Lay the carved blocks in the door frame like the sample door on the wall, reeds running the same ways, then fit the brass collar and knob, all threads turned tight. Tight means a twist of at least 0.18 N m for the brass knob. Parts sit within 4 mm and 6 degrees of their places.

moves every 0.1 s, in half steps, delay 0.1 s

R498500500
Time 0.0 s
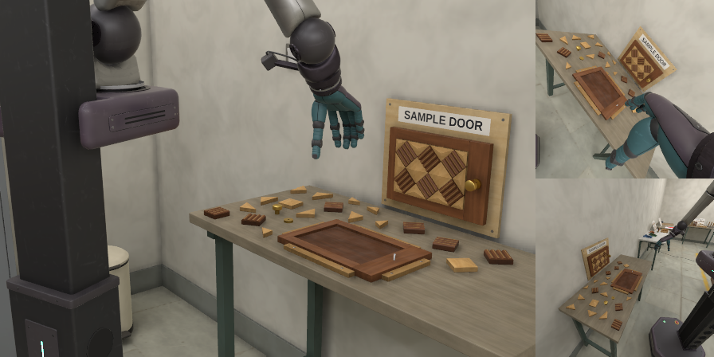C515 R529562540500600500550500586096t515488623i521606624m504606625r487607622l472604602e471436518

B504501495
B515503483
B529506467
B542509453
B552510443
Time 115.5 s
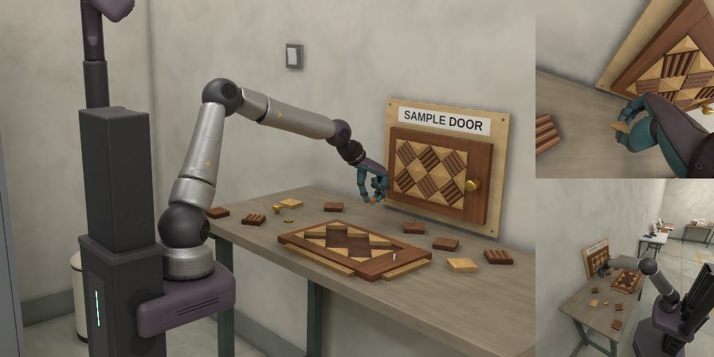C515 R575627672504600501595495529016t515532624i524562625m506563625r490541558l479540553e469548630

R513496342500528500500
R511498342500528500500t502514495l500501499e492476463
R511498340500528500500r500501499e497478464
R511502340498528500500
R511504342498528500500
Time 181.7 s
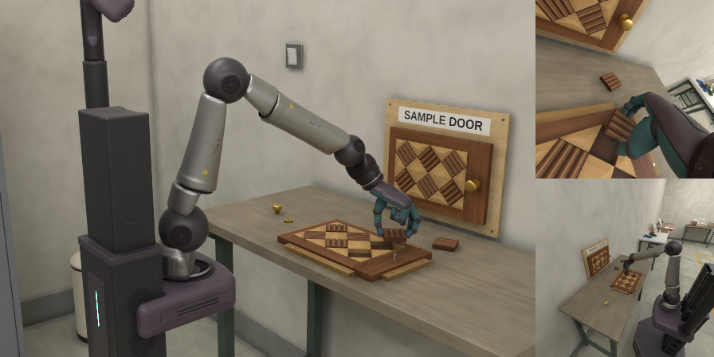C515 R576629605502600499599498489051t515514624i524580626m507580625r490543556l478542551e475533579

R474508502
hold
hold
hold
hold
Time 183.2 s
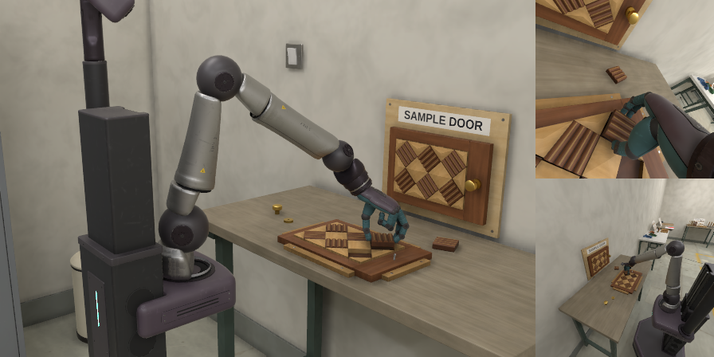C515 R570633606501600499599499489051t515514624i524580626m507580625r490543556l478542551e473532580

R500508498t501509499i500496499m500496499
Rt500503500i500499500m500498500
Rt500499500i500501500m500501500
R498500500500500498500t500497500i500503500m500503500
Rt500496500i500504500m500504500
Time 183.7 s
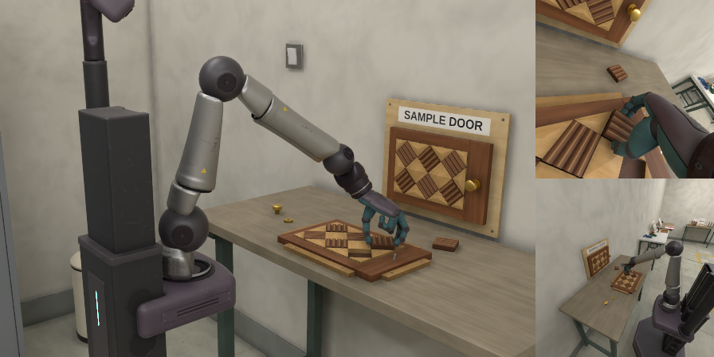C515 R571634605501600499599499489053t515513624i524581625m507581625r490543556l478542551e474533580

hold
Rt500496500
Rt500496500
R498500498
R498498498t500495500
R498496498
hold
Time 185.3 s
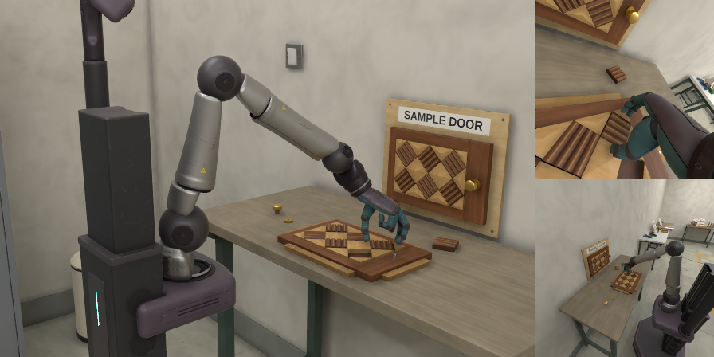C515 R571632605502600499599498488062t515508624i524585626m507585625r490542559l478540553e473532580

R533468509500508500500i500503500r500501504l500500503
R560484516500516500500r500500502l500500502
R589494526500522500500r500500502l500500502
R618498533500528500500e611542530
R638500537500534500500e628558538
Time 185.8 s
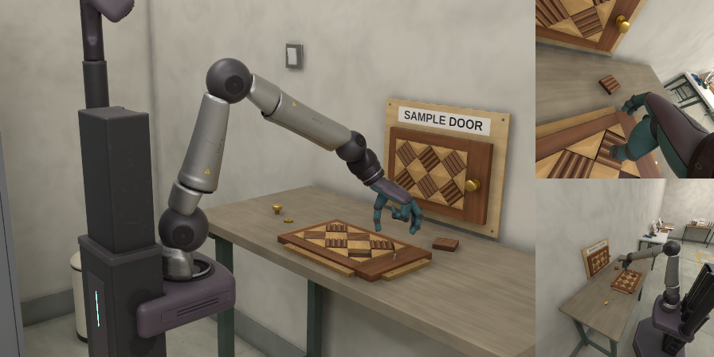C515 R581627608501600499598498479068t515505624i524589626m507589625r490541565l478540559e478534582

R640504537500534500500r500499501
R628510536500532500500
R605518530500528498500
R583524524500522498500
R560524516500516498500
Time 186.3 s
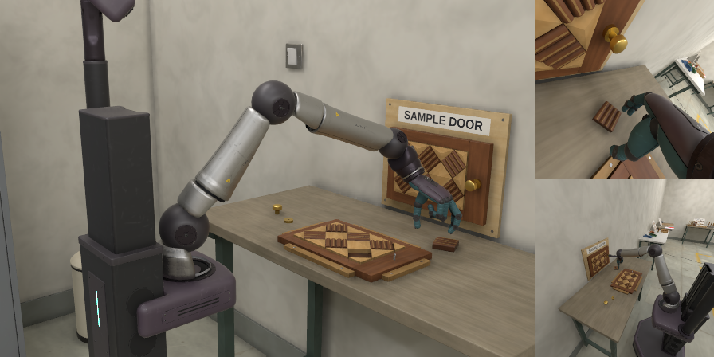C515 R607629615500600499591499459068t515505624i524589626m507589625r490540566l478540559e502547589

R539518510500510498500
R523510506
hold
hold
hold
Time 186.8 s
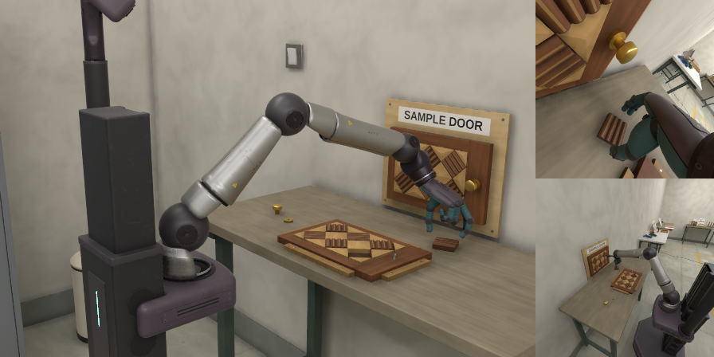C515 R614632617501600499589499453068t515505624i524589626m507589625r490540566l478540559e509554594

hold
R500516498
R500530498t500504500i500496500m500496500
R500540500t500505500i500498500m499498500
R500536500t500503500i500497500m500497500
R498526500t500506500i500497500m500497500
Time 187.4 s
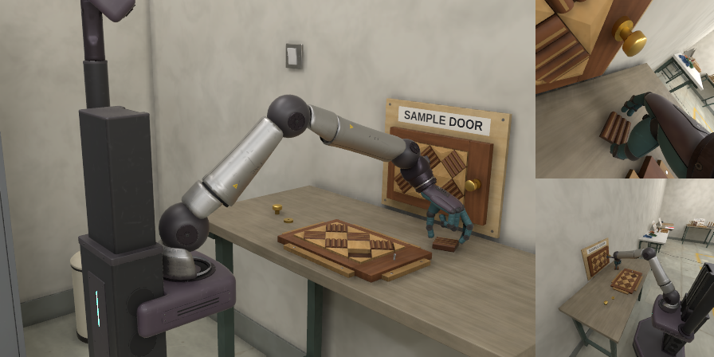C515 R614637617501600499589498454062t515509624i524586626m506586625r490540566l478540559e511555595

R498518498t500499500i499500500m500499500
Rt500499500i500499500
Rt500498500
hold
Rt500505500i500495500m500495500
hold
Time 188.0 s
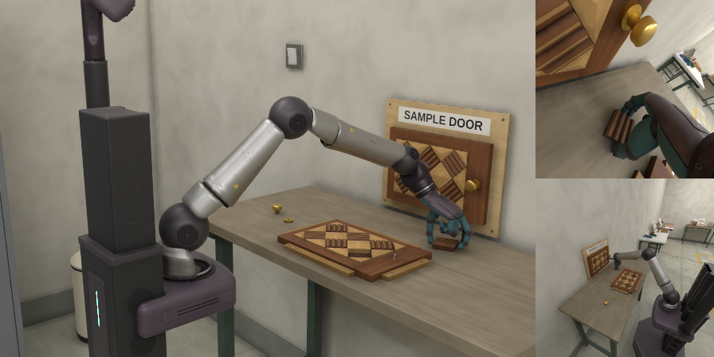C515 R614640617501600499589498454061t515509624i524584626m506585625r490540566l478540559e511556595

Ri500495500m500495500
Ri500499500m500499500
Rt500509499i500496499m500496499r500500498l501500499
Rt501517498i499493499m500493498r500500497l501500497
R498494500t501519497i499491499m500492498
R498474500t501519497i499489499m500490498r500500497
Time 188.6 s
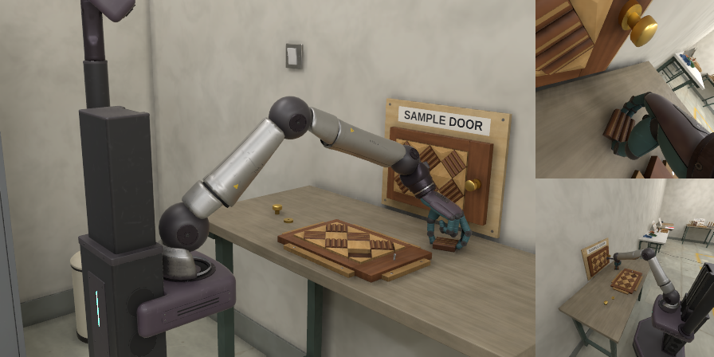C515 R614640617501600499589498454052t515513624i524580625m506580625r490540564l479540558e511556595

R496454498i499490499r500500497l500500498
R485442493t501517498m500491498l500500498
R471442487500496500500t501515498i499491499r500500497l500500498e469466475
R446448477500490500500t501514498i499492499m499492498l500501498
R422454465500486500500t501513498m499493499r500501497l500501498
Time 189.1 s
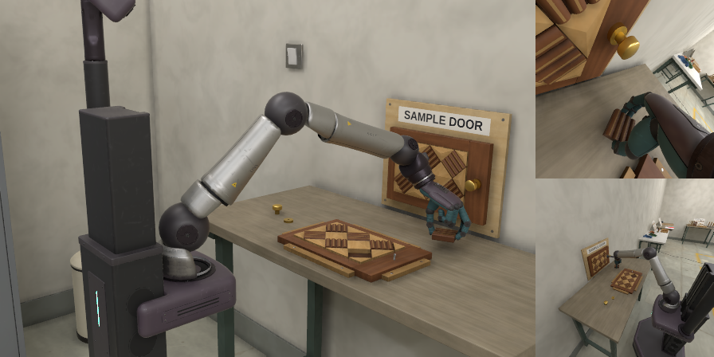C515 R612633616501600499589498454051t515514624i524580625m507580625r490540560l479540555e508553594

R397468456500482500500i500493499m500494499l500501498
R379482449500478500500t501513499i500494500r500501498l500501498
R366494444500476502500r500501499
R362498443500476502500
R360500441500476502500r499501499
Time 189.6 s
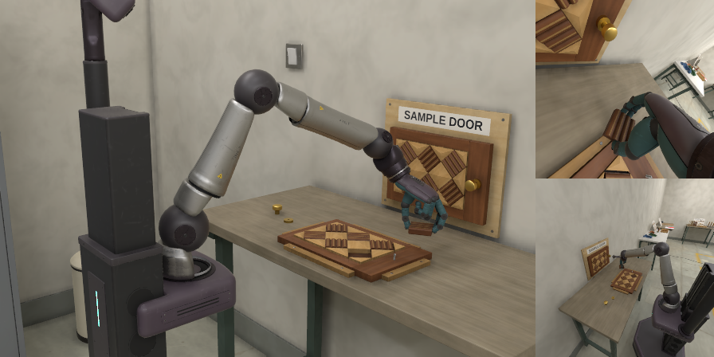C515 R593627608502600499594498466051t515513624i524580625m507580625r490541557l478541552e490539585

R362502441500476500500r499501499
R370508446500476500500t501512498
R385514451500478502500r500502499
R404518461500482502500
R425518467500486502500
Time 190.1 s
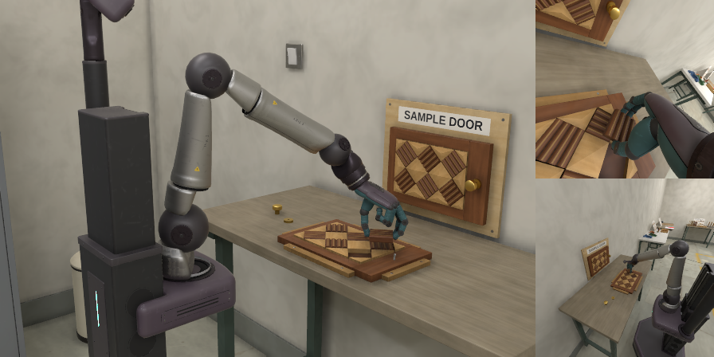C515 R566628598502600499598498482051t515513624i524580626m507580625r490542556l478542551e465530579

R446516477
R464512483500494500500
R479508490
hold
hold
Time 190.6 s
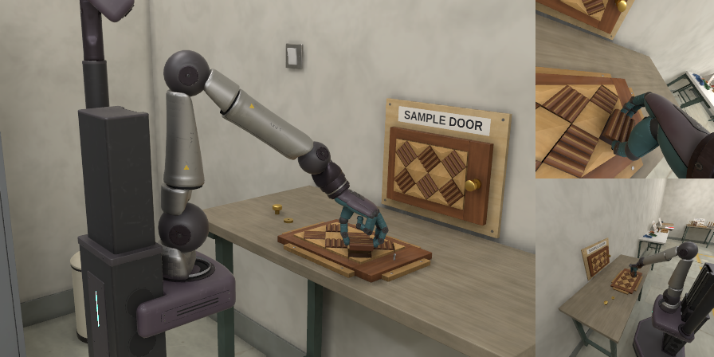C515 R555631593502600499599498488051t515513624i524580626m507580625r490543556l478542551e455529579

R498500498500500502500
hold
hold
hold
hold
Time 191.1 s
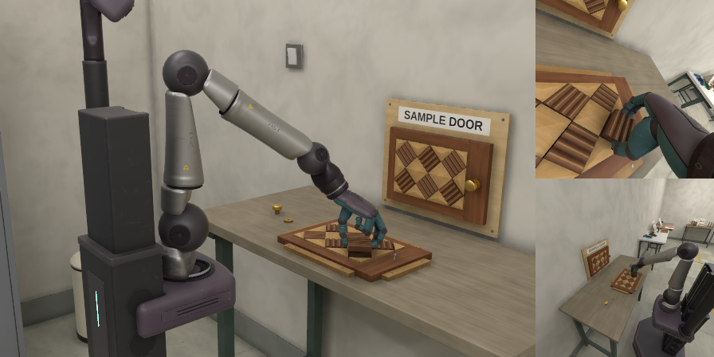C515 R554631593501600499599499489051t515513624i524580626m507580625r490543556l478542551e455529578

R500508500502500500500
R500514500
R500518500
R500514500
R498510498
R498508498t501509499i500495499m499496499
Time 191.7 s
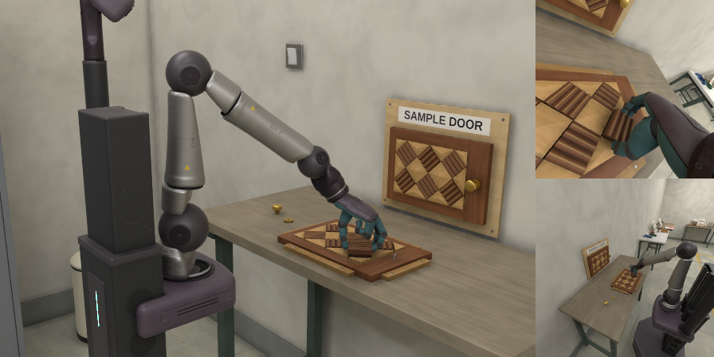C515 R555633593501600500599499489051t515513624i524580626m507580625r490543556l478542551e457530578

Rt500503500i500498500m500499500
Rt500499500i500501500m500501500
Rt500497500i500504500m500503500
Rt500496500i500504500m500504500
hold
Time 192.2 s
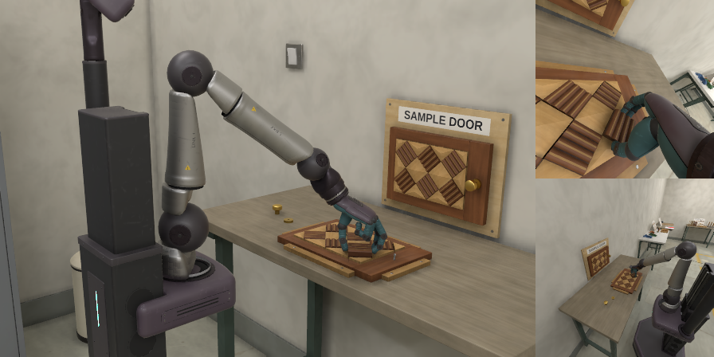C515 R555634593501600500599499489054t515512624i524581626m506581625r490543556l478542551e457530578

Rt500496500i500502500
Rt500496500
Rt500496500
R500498498500500498500t500496500
R500496498t500496500
Rt500496500
R500496500t500499500r500499502l500499502
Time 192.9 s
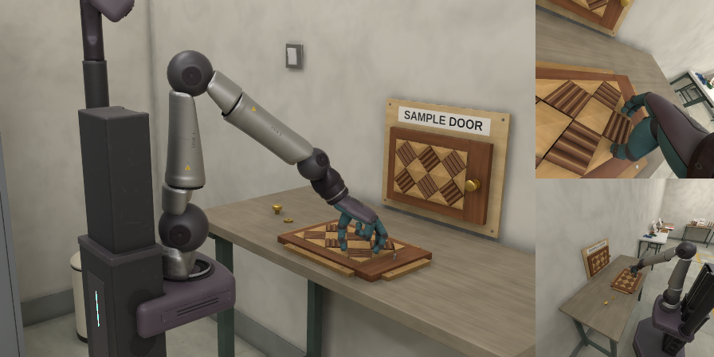C515 R555634593501600500599499489062t515508624i524585625m506584625r490543556l478542551e457530578

Rt500502500r500496504l500499504
Rr500499505l500499503
Rr500499503l501499505
Rr500501504
R498496498t500498500i500503500m500503500l501499504
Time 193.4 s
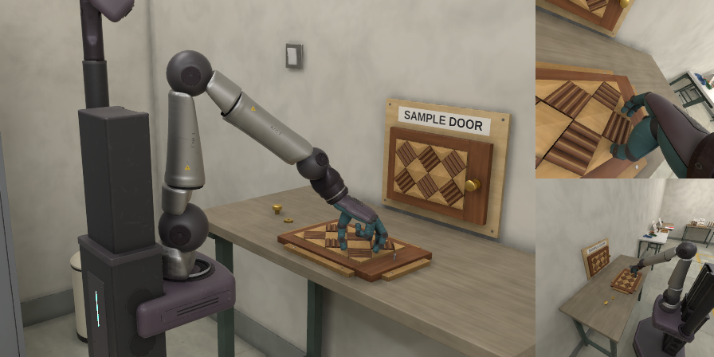C515 R555634593502600500599498489061t515508624i524585625m506584625r490541561l478540555e457530579

R498484498r500501503
R498472498m500503500r500500502
R500464500l500500501
R500464500r500499501
R500474500r500499501
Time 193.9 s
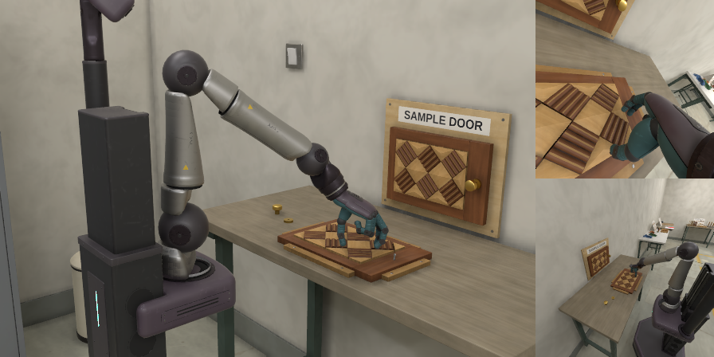C515 R555630593502600500599498489066t515506624i524587625m506587625r490541564l479539559e454529579

hold
Rr500499501
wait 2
Rt500499500i499501500m500499500
Rt500495501i498506501m499489498
Rt500489501i495512500m498466480
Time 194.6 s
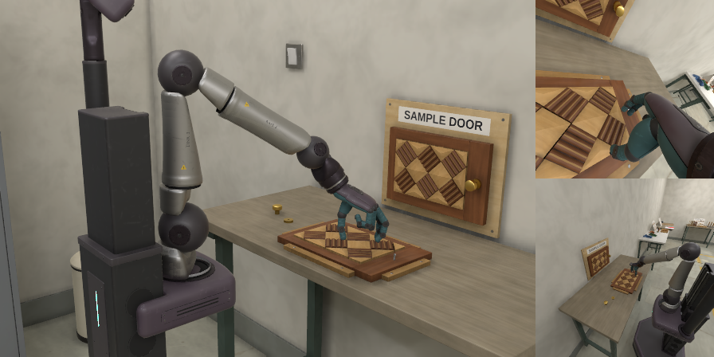C515 R555627593502600500599498489066t515506624i524588625m506588625r490540566l479539560e452529579

Rt500485500i494514499m499460462
Rt500487498i494512497m501470457
Ri496506498
hold
Rm500499494
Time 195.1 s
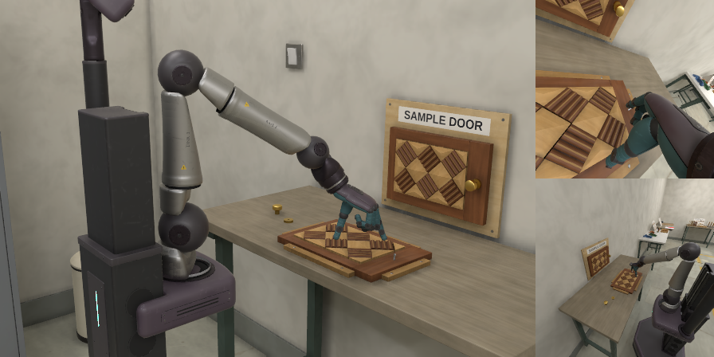C515 R555627593502600500599498489069t515489623i516603625m506544581r490540566l479539560e452529579

Rm500500496
hold
hold
R491494511500498500500
R483490528t500510502i499494501
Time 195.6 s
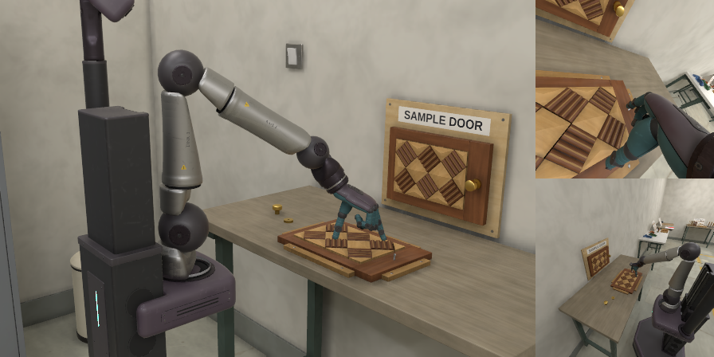C515 R555627593502600500599498489070t515488623i516603625m506544575r490540566l479539560e452529579

R467490555500496500500t500516500i499488501
R454494583500494500500t500515498
R440496608500492502500t500511494i500494499
R430498627500492502500t500511488i500494491
R423500638500492502500t500511485i500491486
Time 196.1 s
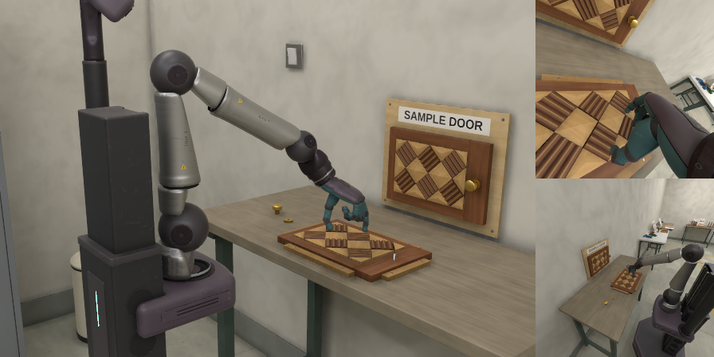C515 R547626608501600500600499492045t515506620i515590626m506544575r490540566l479539560e448529579

R419500642500492500500t501512488i501490483
R417500644500490500500t501505493i502490489
R417500644500490502500i501497495
R417504644500490502500t500502499i500497498
R419512642500490502500t500502500m500500499e577506527
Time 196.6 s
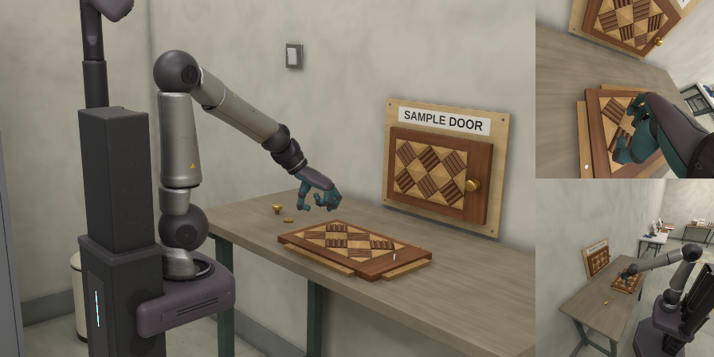C515 R531626637501600500600499498027t517518606i516576608m506544575r490540566l479539560e450529578

R424530632500492502500t500505500i501495499m500500498r500501498l500500499e594510539
R431544619502492502500t500501500i500498500m500500499r500501500l501500500e603516552
R443552600t500504499i500495499m500500498r500500498l500500498e594520559
R453550579502494500500t500499500i500499500m500500501r500500501l501500500
R467542553i500501501
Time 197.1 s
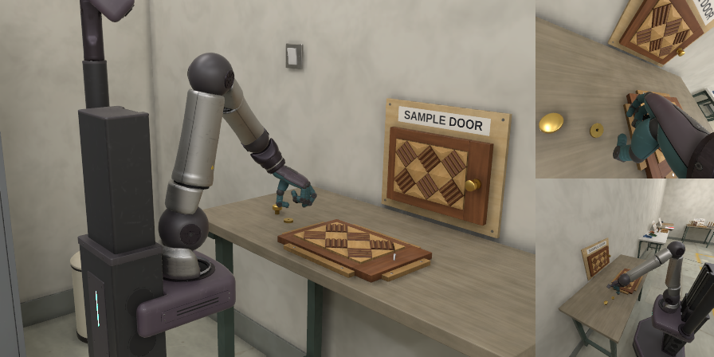C515 R518633662500600500600500504020t516523606i517571607m506544573r490540565l479539559e468531586

R477528536l500500501
R488516519
Rt500499500
hold
hold
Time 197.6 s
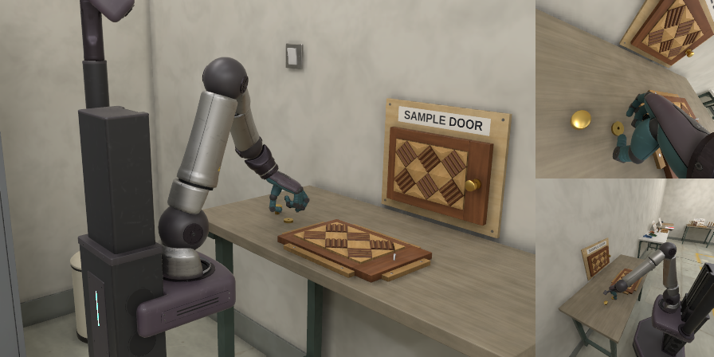C515 R514638668500600500600500505023t516521606i517573608m506544574r490540566l479539559e475534593

R500500498
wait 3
R500514496
R500530496
R500538496
R498536498
R500526498
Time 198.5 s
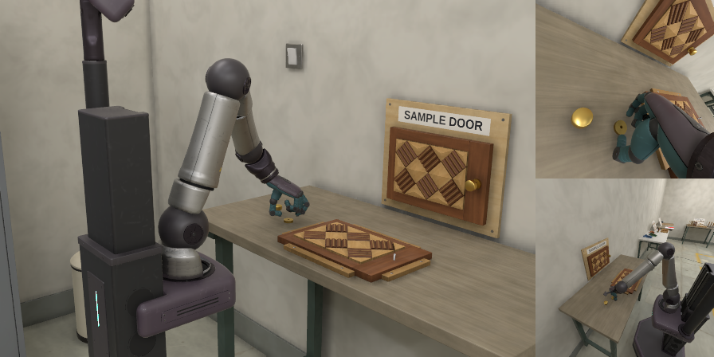C515 R514642668500600500600500505023t516520606i517573608m506544574r490540566l478539559e477535595

R500516498
R500508496
hold
hold
Rt500505500i500495500
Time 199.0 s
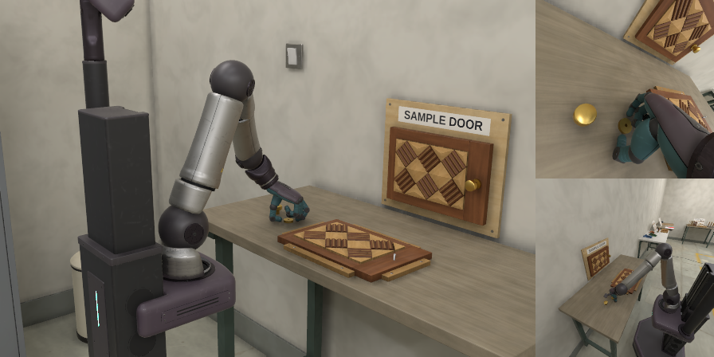C515 R514645668500600500600500505023t516520606i517573607m506544574r490540566l478539559e479536597

hold
R498502498
Rt501502500i501496501
Rt501502500i501496501
Ri501496501
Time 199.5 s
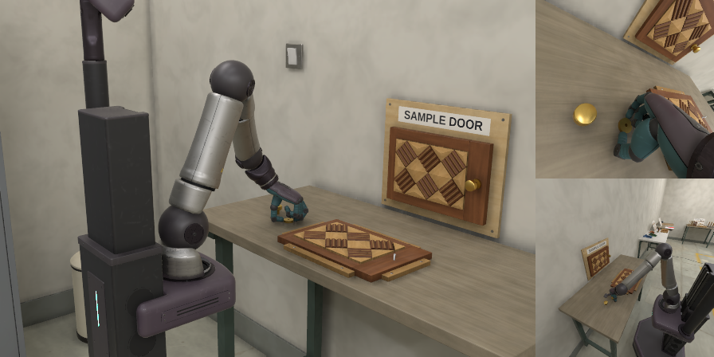C515 R514645668500600500600500505015t517525606i517567607m506544574r490540566l478539559e479536597

Rt500503500i500496500
Rt500499500i499500500
Rt500501499i500498499m500500499r500500499
Rt500504498i500496498m500500497r500500497l501500497
Rt501506498i501494498
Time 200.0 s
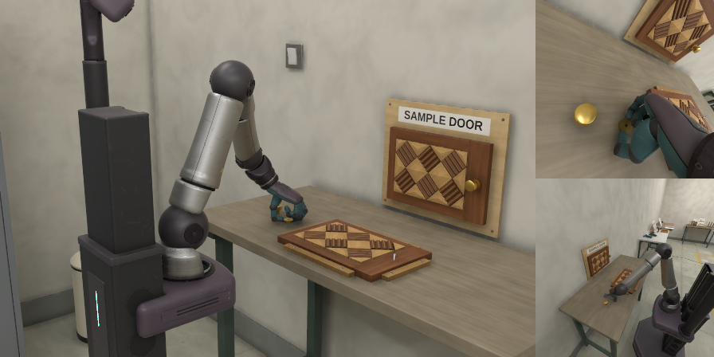C515 R514646668500600500600500505013t517526606i518565607m506544574r490540565l479539559e479536597

Rm500500497r500500497
Rt500506498i501493498m500500497r500500497l501500498
Rm500500497l501500498
Rm500500497r500500497l500500498
Rm500500497r500500497l500500498
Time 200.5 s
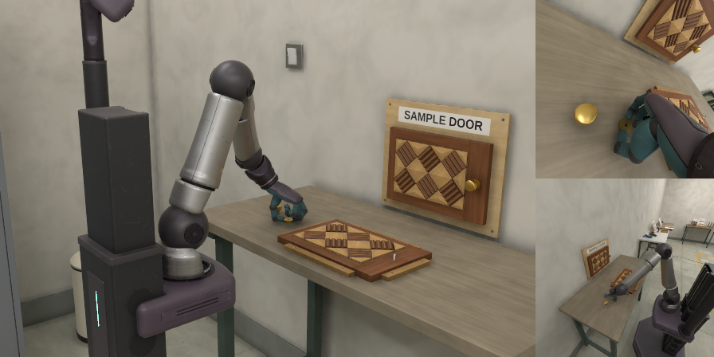C515 R514645668500600500600500505011t518528606i518565607m506544569r490540561l479539555e479536597

hold
Rm500500497r500501497l500501498
hold
Rm500500497l500501498
hold
R500500498m500501498r499501499l500501499
R500494498
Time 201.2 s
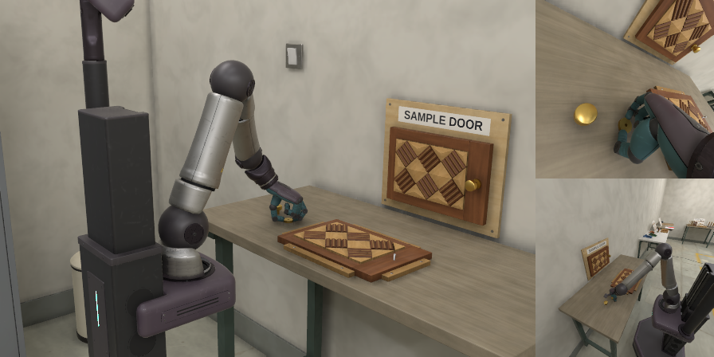C515 R514645668500600500600500505011t518528606i518565607m506544563r491541557l479540552e479536597

R502484496
R508470483
R521458468
R541450444
R559446420
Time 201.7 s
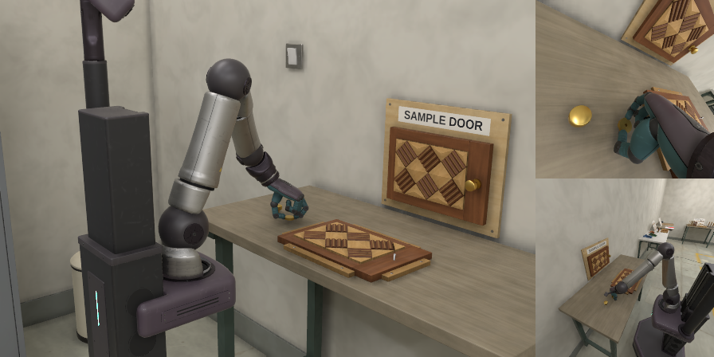C515 R515642666500600500600500505012t518528606i517565608m506545562r490542556l478541551e476535594

R576444394
R589444375
R598454364
R601466360
R603480358
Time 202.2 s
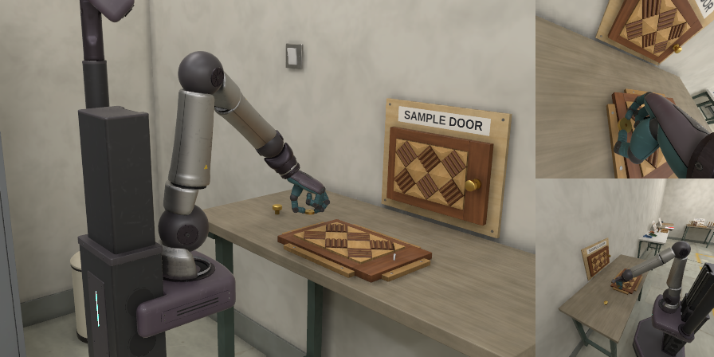C515 R530632646500600500600500505012t518528606i517565608m506545562r490542556l478541551e461530582

R603490358
R603494358t499505498i502492496r500501499
R603498358
R603502356e540504480
R601508358e555508471
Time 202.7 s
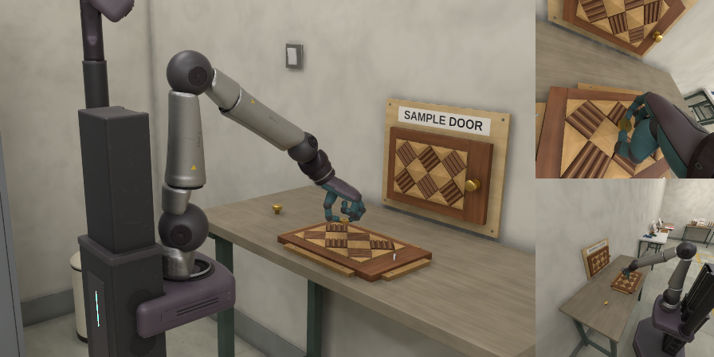C515 R550629618500600500600500505012t517528606i518565608m506545562r490542556l478541551e458530579

R594514367
R585520379
R569524401
R555522420
R539516444
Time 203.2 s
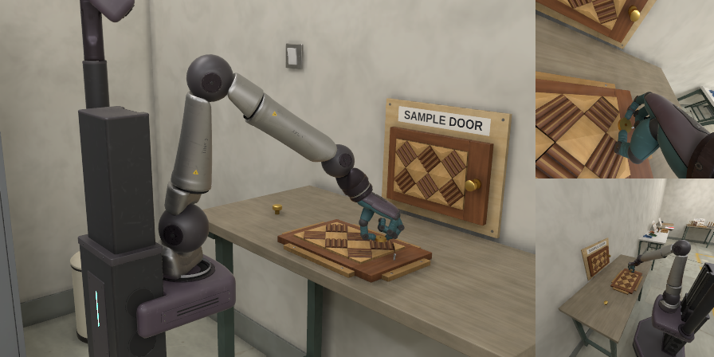C515 R568633593500600500600500505012t517528606i518565608m506545562r490543556l478541551e470532572

R524512462
R514506479
hold
R502500496
hold
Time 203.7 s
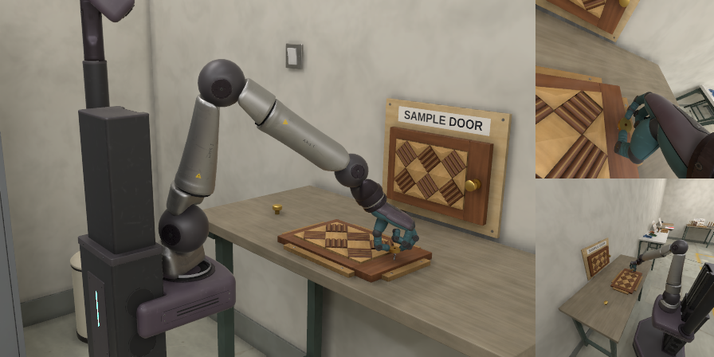C515 R574635585500600500600500505012t517528606i518565608m506545562r490543556l478541551e475534568

hold
R498502500498498498500
R498506500
R498508500
R498508498
R498508498
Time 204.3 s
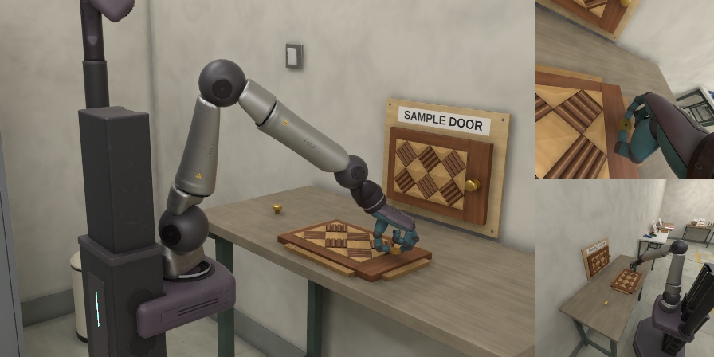C515 R574636585501600499600499506012t517528606i518565608m506545562r490543556l478541551e475534568

R498508498
hold
hold
R500500500
hold
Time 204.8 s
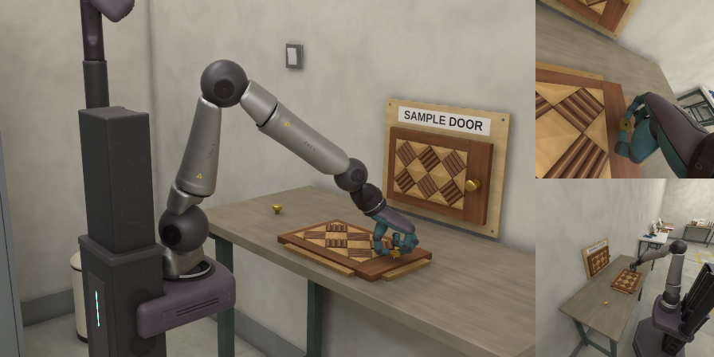C515 R574638584501600499600499506012t517528606i518565608m506545562r490543556l478541551e476534568

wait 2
R498504500
R498510500
R498514498
R498514498
R498512498
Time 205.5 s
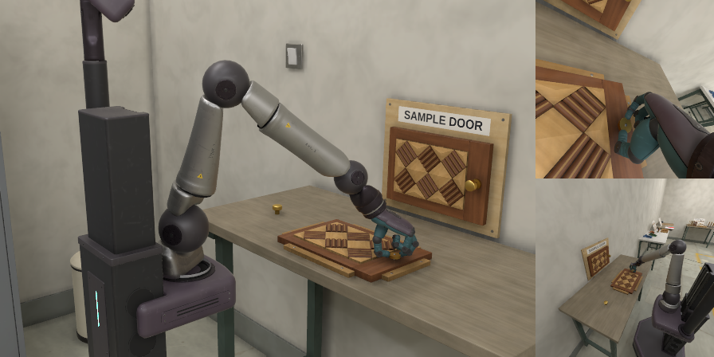C515 R574639584501600499600499506012t517528606i518565608m506545562r490543556l478541551e477534568

Rt500503499i501494498
Rt500501499i500498499
R500500500t500499500i500501500
Rt500496500i500503500
Rt499494500i499505500
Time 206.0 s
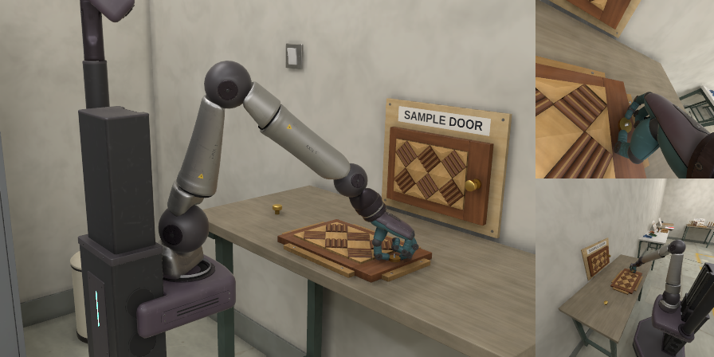C515 R574641584501600499600499506013t517528606i518566608m506545562r490543556l478541551e478534568

Rt499492501i499508500m500499505r500500503l500500503
Rt499495500i498506500m500499506r500499503l500499503
Ri499504500m500501507r500498507l501498506
Ri499502500m500500506r500499504
Rm500500505l500500503
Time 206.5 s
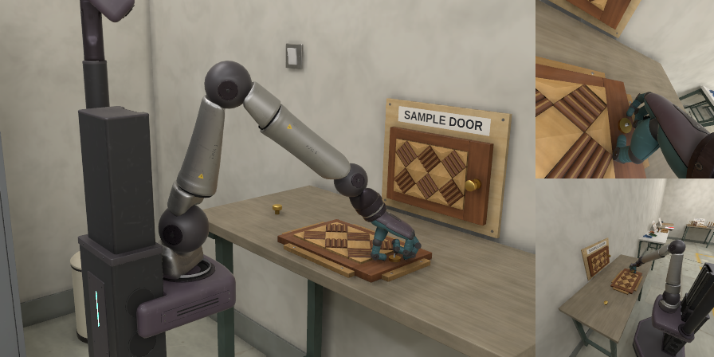C515 R574641584501600499600499506024t516520606i517574608m506545569r490541561l478540556e478534568

Rm500499504r500500502l500500502
Rr500500502l500500502
hold
Ri500499500r500500502
hold
R498494498t500497500i500502500
R498470500r500499501
R498444500
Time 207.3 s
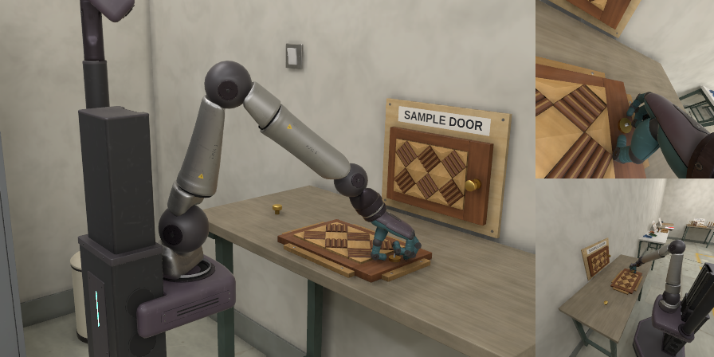C515 R574641584501600499600499506024t516519606i516574608m506544574r490541565l478539559e478534568

R498426500
R498426500
R498446500
hold
R498488500
